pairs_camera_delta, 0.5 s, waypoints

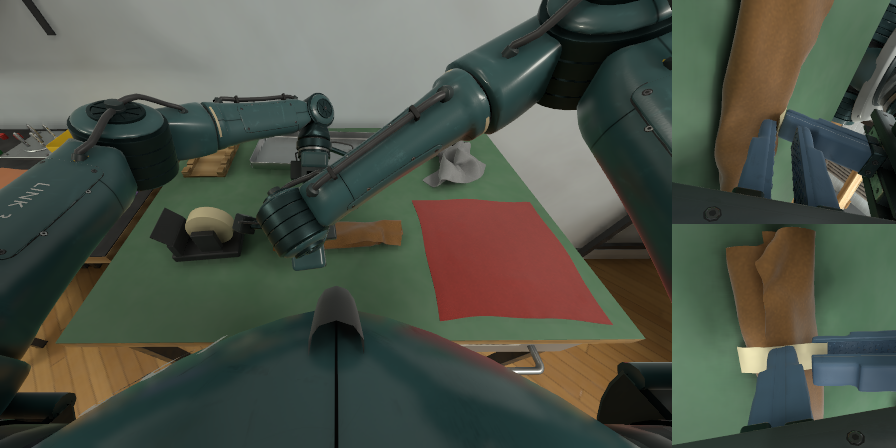R -45 24 466, 1 12 99, -13 -98 12, 0. L -44 -7 476, -1 100 2, 11 2 -99, 14. Base. Head 0 50. Camera 1228, 0 -64 -77

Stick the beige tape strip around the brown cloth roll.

R: position x=+0 y=+2 z=+2 | L: position x=+0 y=+0 z=+0 rotation rx=-0.1 ry=+0.1 rz=+0.0 | base forward=+0 left=+0 turn_left=+0.0 | head pan=+0.1 tilt=+0.0
